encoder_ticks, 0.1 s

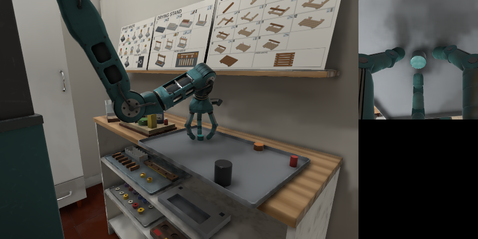R joints 33 15 101 36 -96 123, 450 -161 27, 0 0 -100, -83 -56 0, 49, tips 0 -32 152, 29 17 152, -29 16 153. Torso joints 714. Camera -217 -525 287, 79 55 -25, 57 -82 -1
2420,2215,3194,2460,957,3453,49,0,-32,152,29,17,152,-29,16,153,714

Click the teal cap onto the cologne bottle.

2420,2211,3186,2460,967,3445,28,0,-20,152,19,11,152,-18,10,153,714
